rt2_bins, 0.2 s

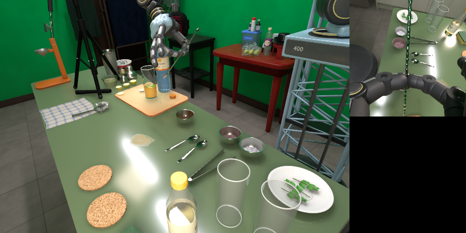R 551 -302 262, 7 75 -66, 99 2 13, 0, tips 0 -12 159, 30 95 176, 0 7 160, -30 95 176. Camera 1013 353 475, -47 -72 -51, -82 57 -7

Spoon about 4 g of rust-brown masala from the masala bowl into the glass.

0 112 154 107 129 129 175 255 128 128 128 128 128 128 128 128 128 128 128 128
